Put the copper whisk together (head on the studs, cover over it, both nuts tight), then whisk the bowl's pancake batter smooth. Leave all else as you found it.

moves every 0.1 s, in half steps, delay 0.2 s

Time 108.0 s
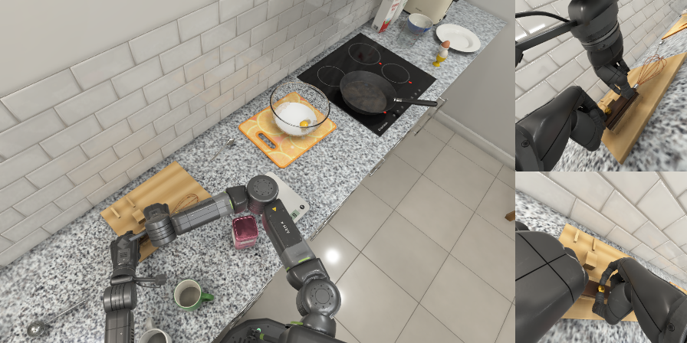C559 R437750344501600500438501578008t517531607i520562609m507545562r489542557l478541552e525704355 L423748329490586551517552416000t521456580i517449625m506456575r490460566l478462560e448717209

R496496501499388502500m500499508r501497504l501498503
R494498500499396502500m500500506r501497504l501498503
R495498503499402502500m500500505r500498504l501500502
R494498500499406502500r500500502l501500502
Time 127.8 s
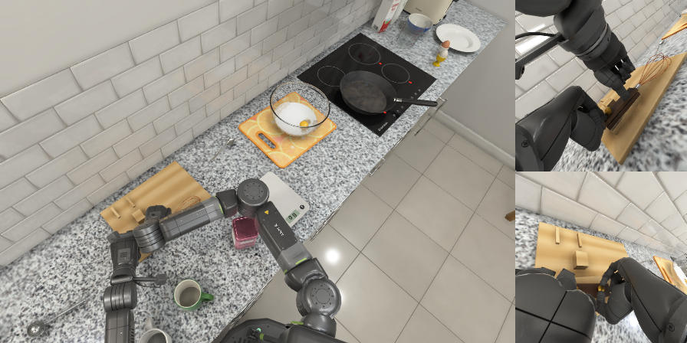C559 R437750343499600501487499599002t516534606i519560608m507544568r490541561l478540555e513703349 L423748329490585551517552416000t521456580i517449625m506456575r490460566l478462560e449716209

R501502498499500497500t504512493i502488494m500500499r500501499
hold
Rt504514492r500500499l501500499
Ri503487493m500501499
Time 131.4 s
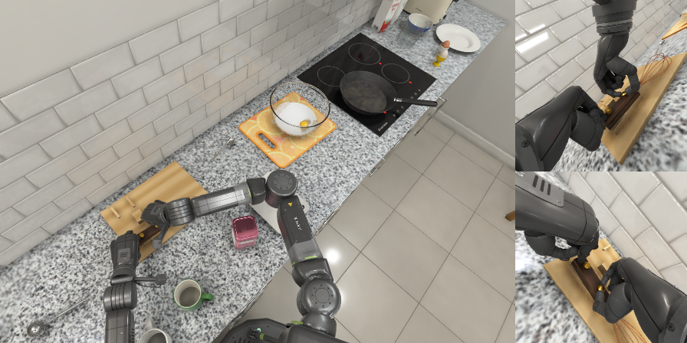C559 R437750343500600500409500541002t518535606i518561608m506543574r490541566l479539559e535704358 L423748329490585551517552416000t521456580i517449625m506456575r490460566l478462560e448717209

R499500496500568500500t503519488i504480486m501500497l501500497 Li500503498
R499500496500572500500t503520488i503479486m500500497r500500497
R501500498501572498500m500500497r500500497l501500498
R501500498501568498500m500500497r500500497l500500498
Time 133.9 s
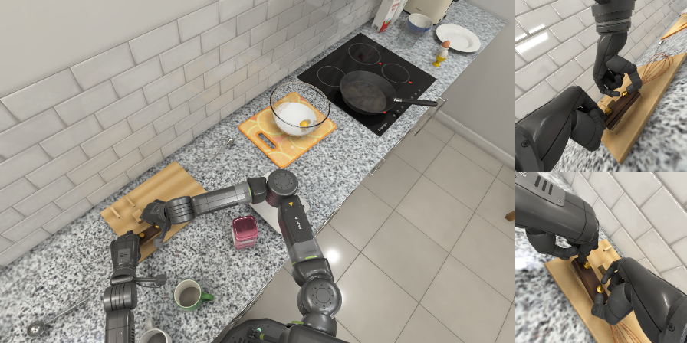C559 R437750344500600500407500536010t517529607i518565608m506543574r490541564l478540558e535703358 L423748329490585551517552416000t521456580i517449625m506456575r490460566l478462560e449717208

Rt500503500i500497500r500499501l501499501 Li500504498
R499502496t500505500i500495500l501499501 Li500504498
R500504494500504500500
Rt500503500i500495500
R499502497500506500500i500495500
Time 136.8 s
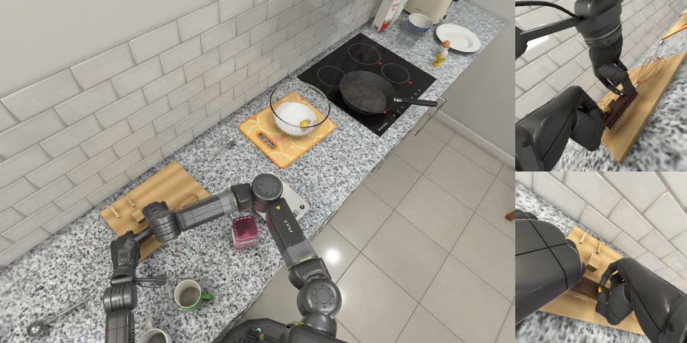C559 R436750345500600500442500581002t513534607i519558609m506545562r490543556l478541551e524704354 L423748329490585551517552416000t521456580i516448626m506456575r490460566l478462560e449717209

Rt510522485i503480486
R498500499500500500500 L499530496
Li501507497
hold
Li501507497
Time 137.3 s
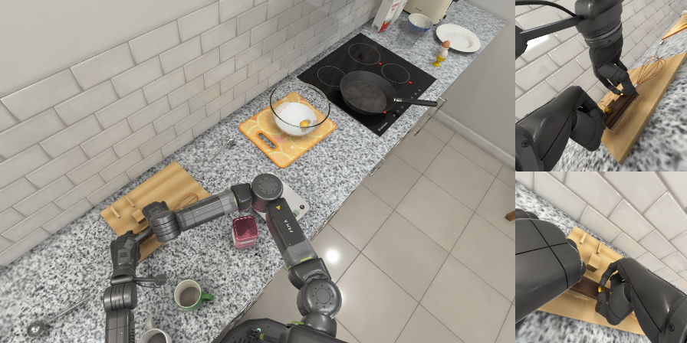C559 R436750345500600500442500581002t513534607i519559609m506545562r490543556l478541551e524704355 L423748329490585551517552416000t521456580i517449625m506456575r490460566l478462560e449717209

R498500499500500500500
Rt511522484 Li501507497
Li501507497
Li501507497
Li501507497
Rt507517490i502485490 Li501507497
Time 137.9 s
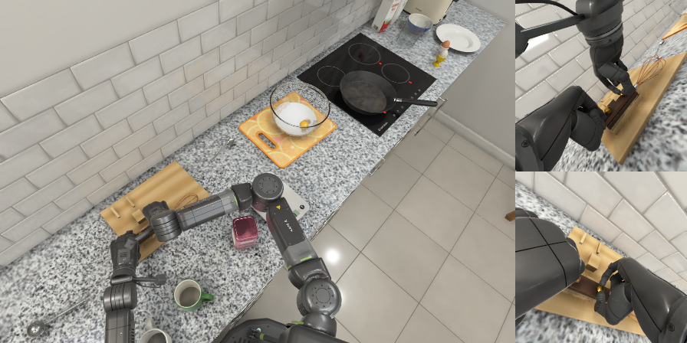C559 R436749345500600500441500581003t517534607i519559609m506545562r490543556l478541551e524704355 L423748329490585551517552416000t521456580i517449625m506456575r490460566l478462560e449717209

R496502499t502506497i500494497 Li501507497
R496504501t500499500i500501500
R495504503501498498500t500498500
R496502501i500503500
R496500501500496500500t501497500i500503500 Li501508497
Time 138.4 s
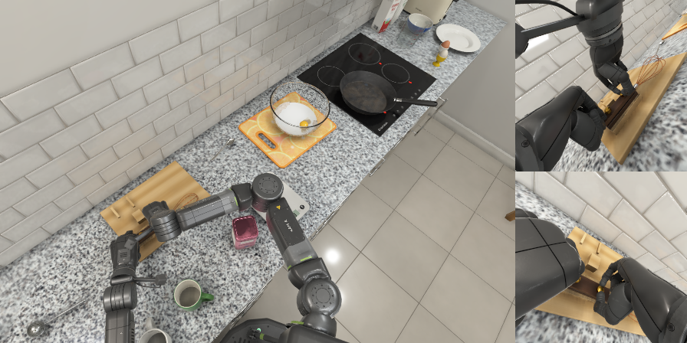C559 R436750345500600500441500581004t516533607i519559608m506545562r490543556l478541551e524704355 L423748329490585551517552416000t521456580i517449625m506456575r490460566l478462560e449717209

R498494499t501494500i500506500m500499502r500499501l500499501 L499526496
R502468501501496503500t501490500i499510499m500499506r500499502l501498503 L501502496
R504438501503494505500t500491501i498508499m500500507r500498506l501498505 L502476494498500499500
R510434503504484508500t500497500m500500506r500499504 L501448492
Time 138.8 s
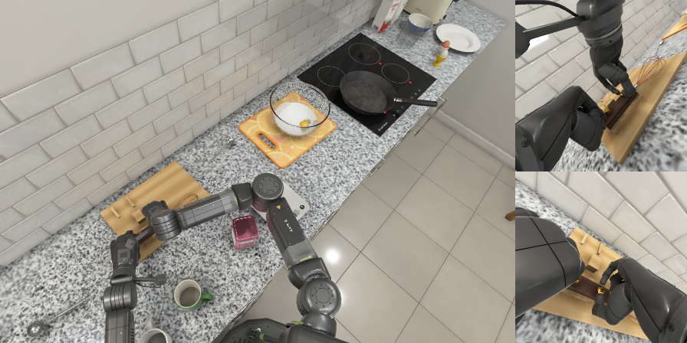C559 R436748345499600500439499579014t517526607i519566608m507544565r490542557l478540552e525703355 L423747329490586551517552416000t521456580i517450625m506456575r490460566l478462560e448716209

R516452503507474513500t500501500i499501500m500500505r500497504 L499428489504500501500i501504498e488462490
R520472504508466515500m500499504r500498503l500500502 L491424481i499497501e487454488
R518480508507464517500r500499503 L484436476i499495502e488460484
R517486507506466514500m500500502l500500502 L483458480
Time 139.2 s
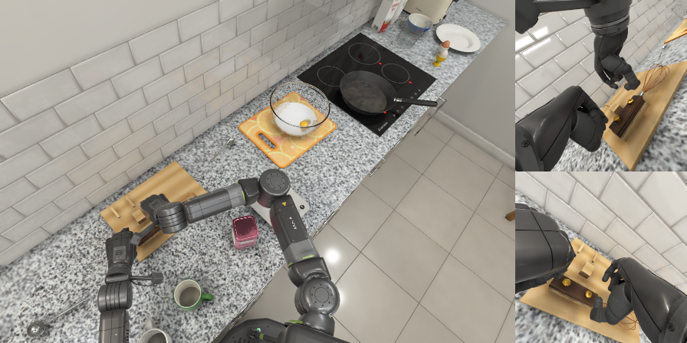C559 R437739346492600504428492569019t517523607i517571608m506544572r490539563l479539556e532701358 L422737328490585551517552416000t521457581i518456623m506456575r490460566l478462560e446710206

R517490507508466515500l500500502 L493482489i500498501
R517488507508464515500r500501501
R518488508508464515500
R518488508506464514500r500501501
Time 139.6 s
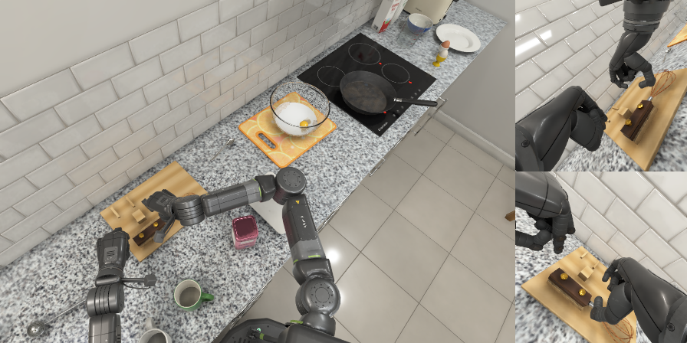C559 R440736349481598505416481550018t517523607i517571608m506544574r490539565l478539559e545702360 L420732326490585551517552416000t521456580i518453624m506456575r490460566l478462560e445707204

R517488507506464514500
R517488507505466516500
R517488507507466517500
R518488508508466515500
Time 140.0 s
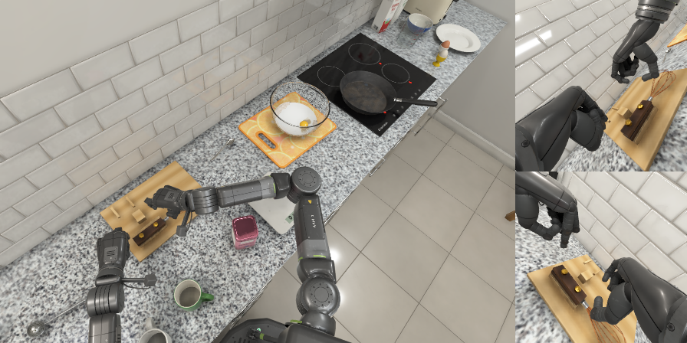C559 R443734350470595504409470528018t517524607i517571608m506544574r490540566l478539559e556702361 L420732326490585551517552416000t521456580i518453624m506456575r490460566l478462560e445707204

R516488509508464515500
R516488509506464514500
R516490509506466514500
R511490506505478510500
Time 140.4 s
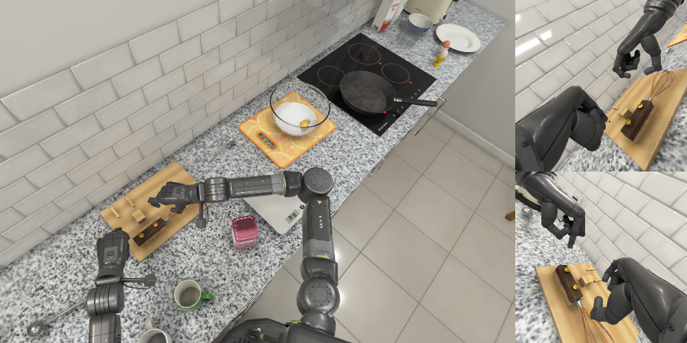C559 R445732352460592500408460504018t517524607i517571608m506544574r490540566l478539559e564702360 L420732326490585551517552416000t521456580i518453624m506456575r490460566l478462560e445707204

hold
hold
hold
hold
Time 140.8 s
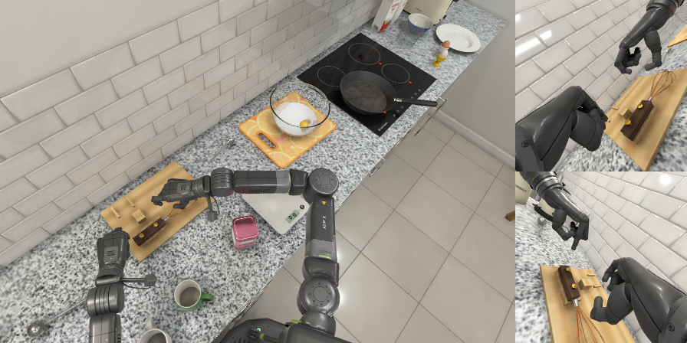C559 R446731354456590498410456495018t517524607i517571608m506544574r490540566l478539559e567702360 L420732326490585551517552416000t521456580i518453624m506456575r490460566l478462560e445707204

hold
R504496495
R504496493
hold
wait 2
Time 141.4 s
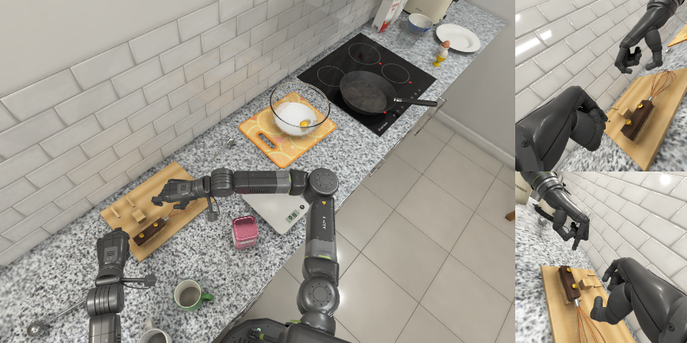C559 R447731353456590498410456495018t517524607i517571608m506544574r490540566l478539559e567702360 L420732326490585551517552416000t521456580i518453624m506456575r490460566l478462560e445707204

L501498496
R499498496 L499498496
R497498495 L498498493 B500500498
R494498492500498500500 L497498491500498500500 B500500496
R491498489 L495498488 B500500495
R488496486500496500500 L492498485500496500500 B500500494
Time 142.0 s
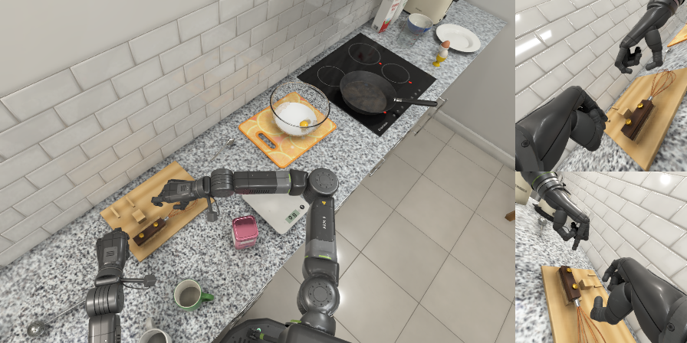C559 R447731353456590498410456495018t517524607i517571608m506544574r490540566l478539559e567702360 L420732326490585551517552416000t521456580i518453624m506456575r490460566l478462560e445707204

R486496485 L489496482500496500500 B500500492
R484496484500496500500 L488496479500496500500 B500500490
R481498481500496500500 L486496477500496500500 B500500489
R477498480500494500500 L483498474500494500500 B500500488
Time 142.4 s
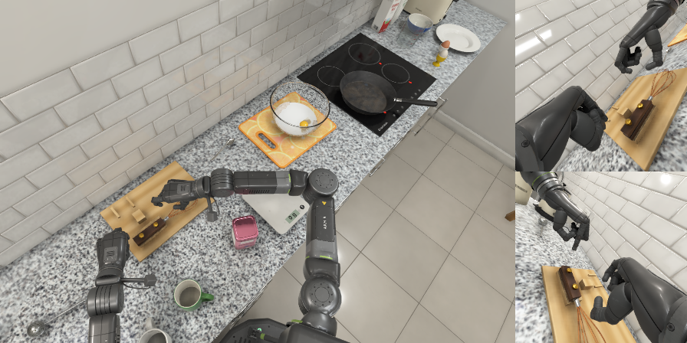C559 R447731353457590498410457495018t517524607i517571608m506544574r490540566l478539559e567702360 L420732326490585551517552416000t521456580i518453624m506456575r490460566l478462560e443707204

R476498478500494500500 L481498473500494500500 B500500487
R472496475499494502500e470496503 L480498471500494500500 B500500485
R470496474501494503500 L479498468500494500500 B500500484
R469496473502492501500 L477498466500492500500 B500500483
